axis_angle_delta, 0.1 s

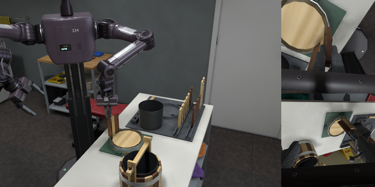R 538 -188 1215, -18 54 -82, -86 32 40, 110. L 425 146 1022, 0 0 -100, -27 -96 0, 9. Base. Camera 1660 -6 1778, -86 24 -45, 27 96 -1

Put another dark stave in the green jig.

right position: 0.0 0.2 0.0
left position: -0.2 0.3 -1.9; rotation: -0.82 -0.55 -0.15 0.2; gripper: 0.0
base: 0.0 0.0 0.0
